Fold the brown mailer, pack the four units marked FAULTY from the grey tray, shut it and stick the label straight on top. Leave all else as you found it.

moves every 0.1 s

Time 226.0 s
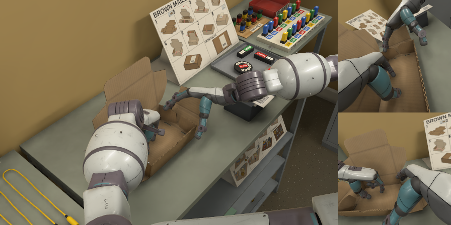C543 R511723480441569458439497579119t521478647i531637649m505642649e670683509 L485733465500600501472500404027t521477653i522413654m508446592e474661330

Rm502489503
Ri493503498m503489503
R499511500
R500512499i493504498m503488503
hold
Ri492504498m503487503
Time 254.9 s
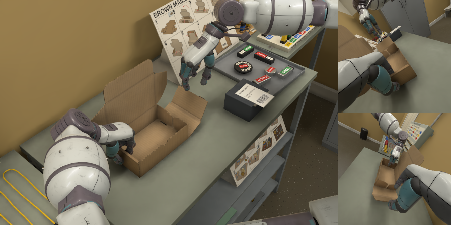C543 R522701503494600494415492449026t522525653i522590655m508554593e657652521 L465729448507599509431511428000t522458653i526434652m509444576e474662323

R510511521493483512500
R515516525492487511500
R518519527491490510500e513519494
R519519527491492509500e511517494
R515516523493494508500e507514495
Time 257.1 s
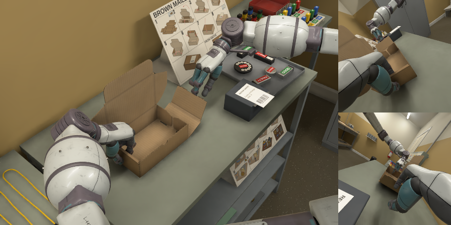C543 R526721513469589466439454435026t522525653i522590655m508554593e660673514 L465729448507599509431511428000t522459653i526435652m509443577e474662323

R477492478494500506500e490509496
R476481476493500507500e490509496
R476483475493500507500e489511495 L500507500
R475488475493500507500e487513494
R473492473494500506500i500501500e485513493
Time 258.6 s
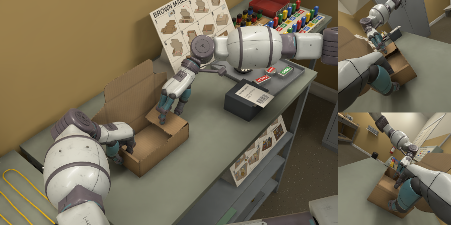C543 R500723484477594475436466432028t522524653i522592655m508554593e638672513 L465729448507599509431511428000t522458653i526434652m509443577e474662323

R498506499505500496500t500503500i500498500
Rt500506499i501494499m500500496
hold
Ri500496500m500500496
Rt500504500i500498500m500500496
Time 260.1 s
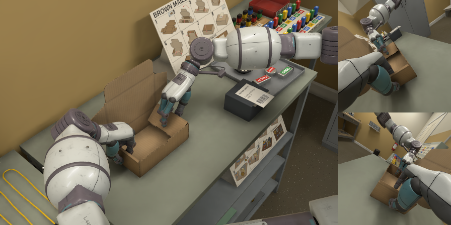C543 R501726485480596478435470430020t522530653i522588654m509554588e637672513 L465729448507599509431511428000t522458653i526434652m509443577e474662323

R499505500505499495500
R500505501506499494500t500503500i500496500
R500504501505500494500t500504500i500496500
R501504502504500495500
R501504502504500497500t500504499i500496499
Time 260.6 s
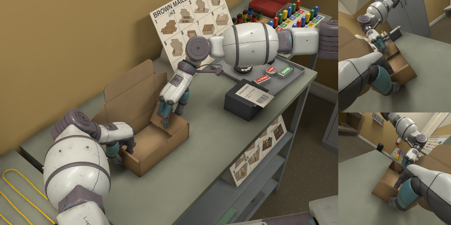C543 R501727486488598486433481428015t522534653i523584654m509554587e633667514 L465729448507599509431511428000t522458653i526434652m509443577e474662323

R500504501503500497500i500495499e497492502
Rt500503500
hold
R500507501498500502500t500503500
R500513501494500506500t500504499i501496500
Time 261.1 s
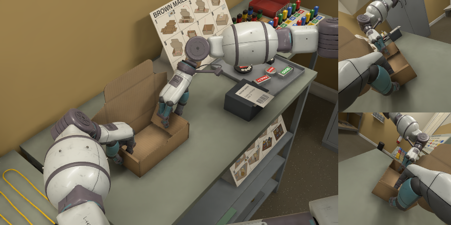C543 R501727486487598487433482428013t522534653i523582654m509555586e633666515 L465729448507599509431511428000t522458653i526434652m509443577e474662323

R500519501492500507500t500506499i501495500m500500501
R501523502492500506500i501495499
R501527502t500509498i500494498m500498502
R501530501t500511498m500498502
R501530501497501500500t501513498i501494499
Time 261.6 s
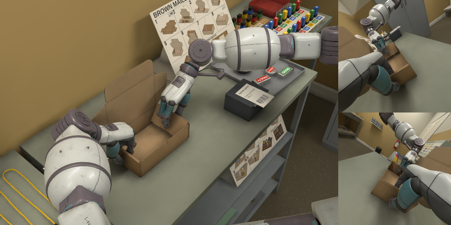C543 R501728485480596481435473429017t522531653i524578653m508559581e635671513 L466729448507599509431511428000t522458653i526434652m509443577e474662323

R501529502t501514497m500496503
Rt501515497i501494499
Rt501516496i501494498m500496503
R501523503497500498500t501517496i501493498m500496502
R501513503500501496500t501518496i501493498e499497501
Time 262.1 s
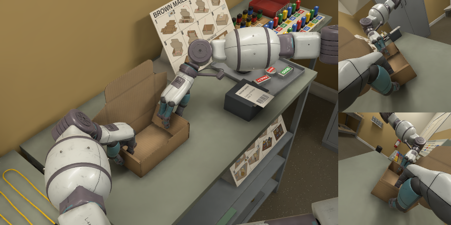C543 R501729485482597483435476428016t522531653i524575653m508559581e635671513 L466729447507599509431511428000t522458653i526434652m509443577e474662323

R501505503502501494500t501519496i501492498e497489504
R502500503504501493500t501519496i501492498m500496501e495485504
R502498503504501493500t502521495i502489497
R501497503505501493500t502520495i502487496
R501498502505500494500t501518495i502483495m500499499
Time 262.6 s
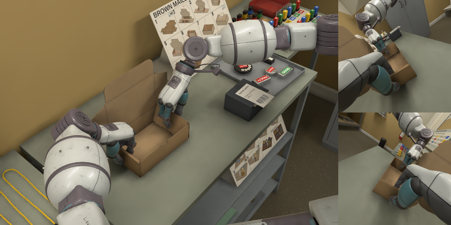C543 R502727486494600494432492427007t522539652i524577654m508556581e631663515 L466729448507599509431511428000t522458653i526434652m509443577e474662323

R500498502504500495500t501517495i503481494
R501501503503500497500t502518495i504480493
Rt502519494i504479492m500500499
Rt502519494i504478492
Ri503477491m500500499
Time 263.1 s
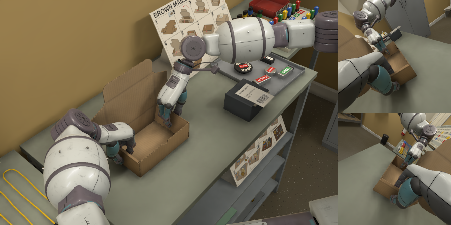C543 R502727486498600498432497427004t522541652i525576654m508556580e629660515 L466729448507599509431512428000t522458653i526434652m509443577e474662323

hold
R500501501
hold
R500501502499500500500
R500503501494500504500
R499506500490500509500
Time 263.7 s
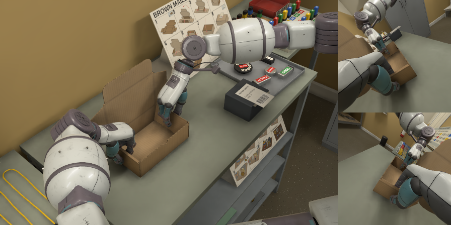C543 R502727486495600493432491427004t522541652i524574653m508556579e629661515 L466729448507599509431512428000t522458653i526434652m509443577e474662323

R499511501488500511500e517525496
R499514501488500511500e515526494
R498517500491500508500
R498522499494500506500t502523493i503483494
R497527499496500503500
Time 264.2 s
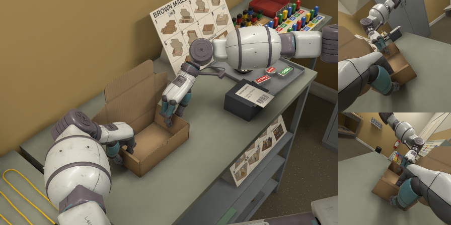C543 R502728486480596481435473429006t523539652i524572653m508557578e636670513 L466729448507599509431511428000t522458653i526434652m509443577e474662323

R497530498
R497531498
hold
hold
R498529499
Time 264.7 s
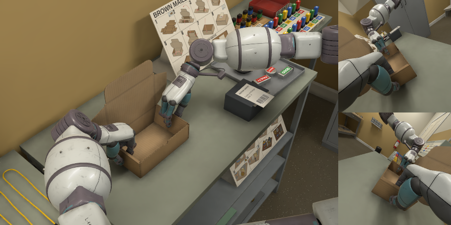C543 R501729486480596482435473429006t523539652i525572653m508558578e636671513 L466729447507599509431511428000t522458653i526434652m509443577e474662323

R498519499499501497500
R498508499502501494500
R498503499504500493500
R499498499506500493500e491482504
R499497500506500493500
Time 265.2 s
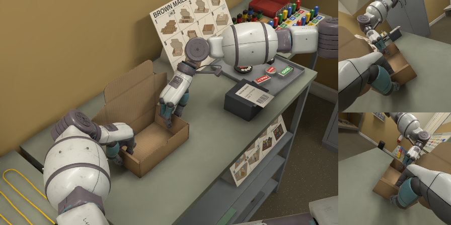C543 R502728486491599490433486427003t522541653i525572653m508556578e633666515 L465729447507599509431511428000t522458653i526434652m509443577e474662322

R499496501506500493500
R500499501505500494500
R500500501504500496500
R500501502502500498500t502519493i503482493
R500502501501500499500
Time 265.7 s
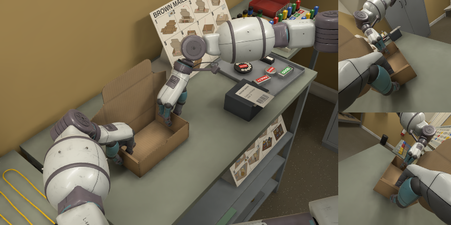C543 R502727486497600497432496427000t522543652i524572653m508556578e629660515 L465729448507599509431512428000t522458653i526434652m509444577e474662323

hold
hold
R500503500495500504500
R499506500490500508500
R500512500487500511500e516526495
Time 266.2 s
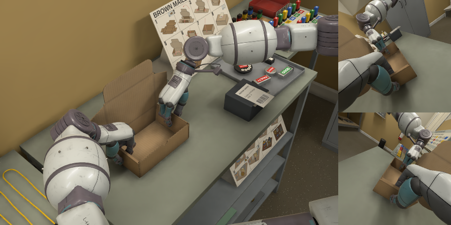C543 R502728486491599489433486427002t522541653i525571653m508556579e632663515 L465729448507599509431511428000t522458653i526434652m509443577e474662323

R499514500488500511500
R498517500491500508500
R498522499494500505500
R498527499
R498531499497500501500
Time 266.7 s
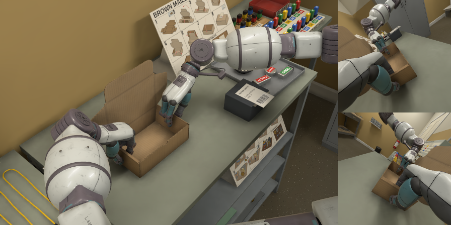C543 R502729486480596481435473429004t523539652i525569652m508558578e636670513 L466729447507599509431511428000t522458653i526434652m509443577e474662323

R498531498
hold
hold
R498529499496500499500
R498519499498500497500
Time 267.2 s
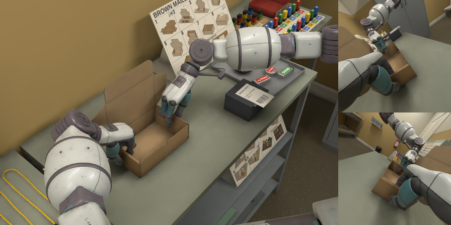C543 R501729486481596482435474429003t523539652i525568652m508558578e636670513 L466729447507599509431511428000t522458653i526434652m509443577e474662323

R498508498501500495500
R498502499504501493500e493485505
R499498500506501492500
R499496500507500493500
R499496500506500493500t502523493i503484494
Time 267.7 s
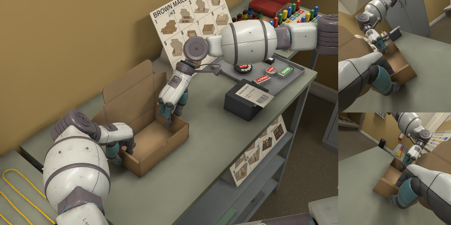C543 R502727486493599493433490427000t522542652i525570653m508556578e631663515 L465729447507599509431511428000t522458653i526434652m509444577e474662322

R500498501505500494500
R500500502504500496500i503482493
hold
hold
R500502501500500499500
hold
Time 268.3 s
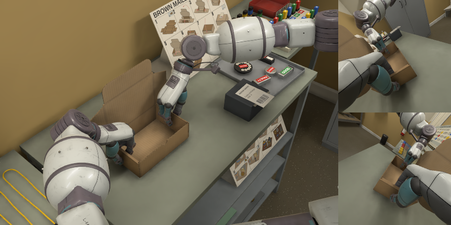C543 R502727487497600497432496427000t522544652i525570653m508556578e629660516 L465729448507599509431512428000t522458653i526434652m509444577e474662323

hold
hold
R499503500495500504500
R499506499490500509500
R500512500487500511500
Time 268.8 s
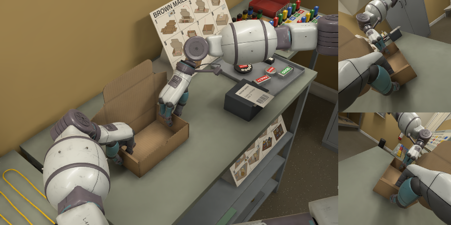C543 R502728486490599490432486428000t522542653i525569653m508556579e632663515 L465729448507599509431511428000t522458653i526434652m509443577e474662323

R499514500488500511500e514527493
R497517499491500508500e509522493
R497522499494500505500
R497527498
R497532498497500501500
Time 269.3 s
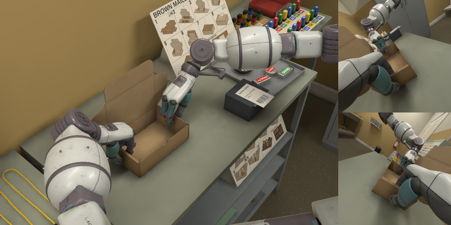C543 R502729486480596481435473429002t523541653i526567653m508558578e636670514 L465729448507599509431511428000t522458653i526434652m509443577e474662323

R497532498
Rt501524492i502486494m501498500
hold
R497529498
R497519498498500497500m500497500
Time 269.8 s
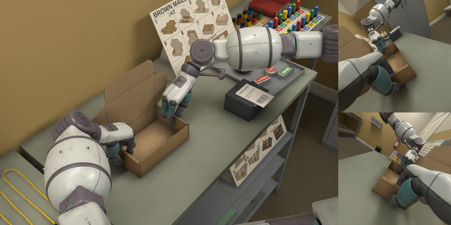C543 R502729486480596482435474429001t523541653i525565652m509559578e636670514 L466729447507599509431511428000t522458653i526434652m509443577e474662323

R497507498501500494500
R497501498504500492500e490486503
R497497498506500492500
R498495499506500493500
R499495499506500494500
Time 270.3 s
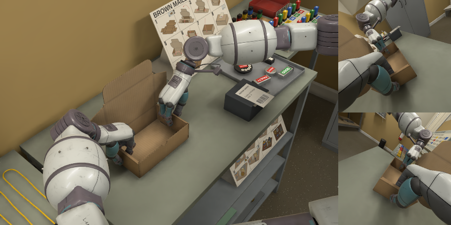C543 R502727486493599493433490427000t523543652i525567652m509556577e631663515 L465729447507599509431511428000t522458653i526434652m509444576e474662322

R499498500505500495500
R499501501504500496500t501522492i503483493e493489501
hold
R500502501
R500501501500500499500
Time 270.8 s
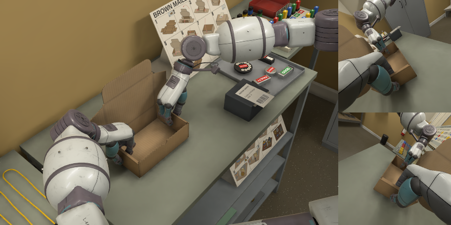C543 R502727486497600497432496427000t522544652i525568653m509556577e629659516 L465729448507599509431512428000t522458653i526434652m509444576e474662323

R500501501
hold
hold
R500505501498500501500
R500510501497500502500
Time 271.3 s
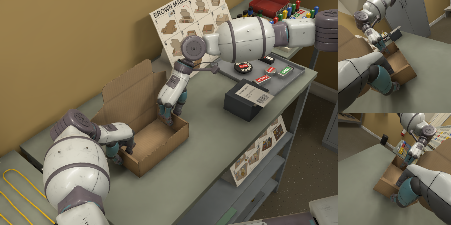C543 R502728487497600496432495427000t522544652i525568653m509556577e629659516 L465729448507599509431512428000t522458653i526434652m509444577e474662323

R500514501496500503500
R500516500496500503500
R500518500497500503500
R500522500497500501500t502523492i503484493
R500526500498500500500
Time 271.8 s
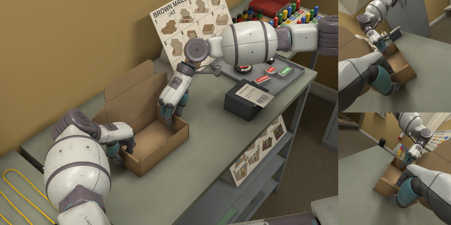C543 R502729487491599492432488427000t522543653i525566652m509557576e631664515 L465729448507599509431511428000t522458653i526434652m509443577e474662323

R500529500
R500531500
R500532500
hold
hold
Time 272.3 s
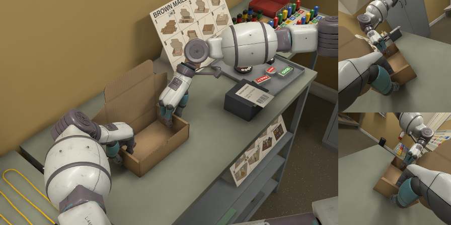C543 R502730487491599493432489427000t522542653i525565652m509557576e631664515 L466729448507599509431511428000t522458653i526434652m509443577e474662324

hold
hold
hold
hold
hold
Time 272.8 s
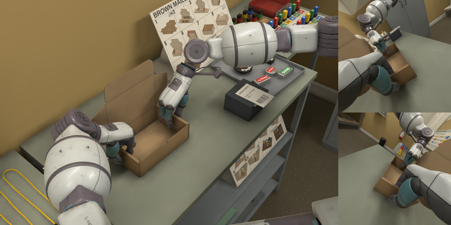C543 R502730487491599494432489427000t522542653i525565652m509557576e631664515 L466729448507599509431511428000t522458653i526434652m509443577e474662324

hold
R500514500e501504499 L499504501
R501503501e502498501 L499502501
R502500502497499500500 L501501502500499499500
R504500505 L505501503500498499500
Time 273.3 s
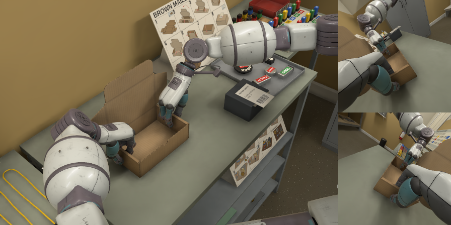C543 R502730487492599492433489426000t522542653i525566652m509557578e631663515 L466729448507599509432511428000t522458653i526434652m509443577e474662322

R507501507498498500500 L510501505500497499500
R509501509498497500500 L513501506500497499500
R508501509499497500500 L513502505
R506502507499498500500 L510502504501498499500
L505502502
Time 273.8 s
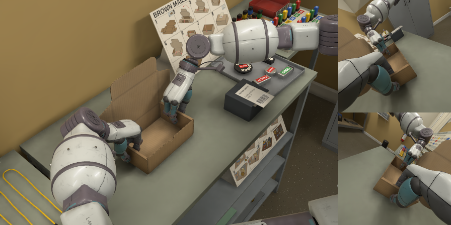C543 R506730491493599491436489424000t522542653i525566652m509557578e634663515 L471729450507599509435511425000t522458653i526434652m509444577e474662322

hold
hold
R500502500
hold
L501502501
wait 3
Rt501513496i501492497 L500503500t501488497i501508497m500500501
Rt500501500i500499500m500500501 Lt500499500i500501500
R500503500t500499500i500501500 Lt500501500i500499500
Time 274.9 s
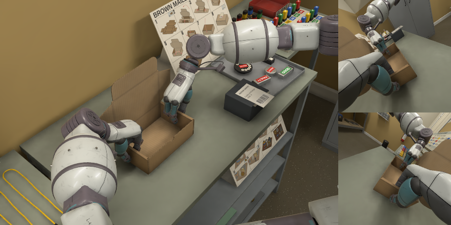C543 R506730491493599491436489424000t522541653i525567653m509557578e634664515 L471729450507599509435512425000t522459653i525433653m509444578e474662321

L499504500
Rt500500499i500501499 Lt500500499i500499499
R500501500t500500499i500501500 L499501500t500500499i500499500
R500490500t500495500i499505500 L499491500t500504499i499495500e497493500
R501477501t500491500i498513501m500501505 L499477499t500509500i498488501m500502505e495486497
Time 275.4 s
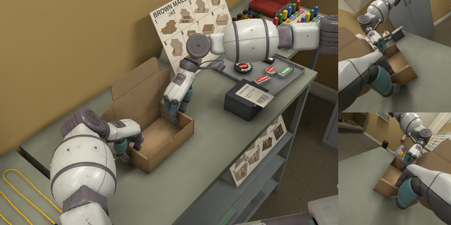C543 R506728491493599491436488424007t521537653i524572653m509557579e634663516 L471727450508599509435512425006t522463652i525429653m509444579e474662321

R505462502t500489500i498516501m500499506e507480508 L499462495t500511501i498484502m500502509e495481492
R511457501t500490500i498516501m500498510e511477508 L500455489t500510501i498484502m500503508e495480487
R513463501t500492500i498511501m500499506 L501463487t500508500i498488501m500500507
R510475500i499506501 L501475490m500499506
R505490501m500500503 L500490495
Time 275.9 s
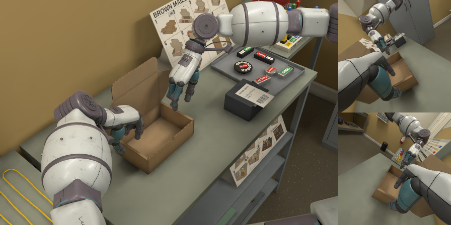C543 R510710491492599491436488424029t521524653i522591655m509556589e639655519 L471710446507599510435512425028t522476653i522409655m509446591e472654316

R501497501i500501500 Li500499500
Lm500500501
Rm500499502
hold
hold
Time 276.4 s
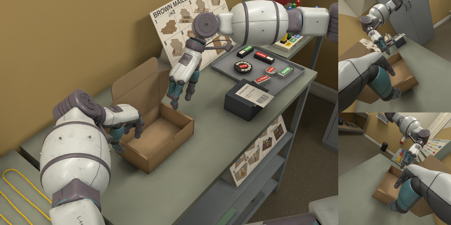C543 R510710492492599490436488424029t521524653i522592655m509554593e639655519 L471710446508599509435512425029t522477653i522408655m509446592e472653315

hold
R500501500 L499500500
hold
R501500499
hold
hold
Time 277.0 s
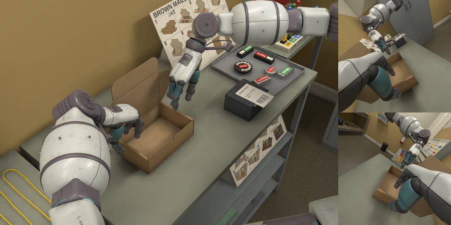C543 R511710491493599490436488424029t521524653i522592655m509554593e640655519 L471709446508599509435512425029t522477653i522408655m509446592e472653315

hold
L500500500t500501501i500498501m500500502
Lt499509502i501488502m499502512
Lt499521502i502480501m498487538
Lt500526500i505469498m497452555
Lt501526497i504479498m498428544
